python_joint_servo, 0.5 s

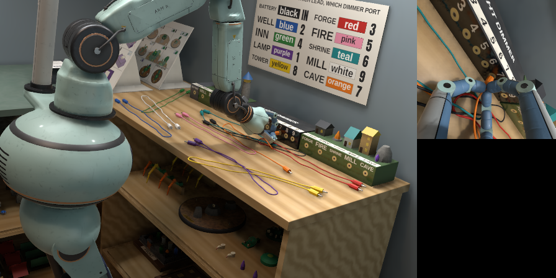R joints 7 49 119 -12 -54 62, 604 -33 33, 87 6 -50, 31 -85 44, 4, tips 0 -10 134, 8 4 134, -9 5 134. Torso joints 311. Base. Camera -437 -1158 539, 54 77 -34, 84 -54 11
arm.servo_j([0.116, 0.861, 2.084, -0.202, -0.945, 1.080])
arm.gripper.move(0.004)
arm.move_thumb(0.000, -0.010, 0.134)
arm.move_index(0.008, 0.004, 0.134)
arm.move_middle(-0.009, 0.005, 0.134)
torso.move(0.311)
base.move(0.000, 0.000, 0.000)

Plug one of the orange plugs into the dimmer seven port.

arm.servo_j([0.112, 0.868, 2.054, -0.202, -0.921, 1.085])
arm.gripper.move(0.000)
arm.move_thumb(0.000, -0.002, 0.128)
arm.move_index(-0.001, -0.001, 0.126)
arm.move_middle(0.001, 0.000, 0.126)
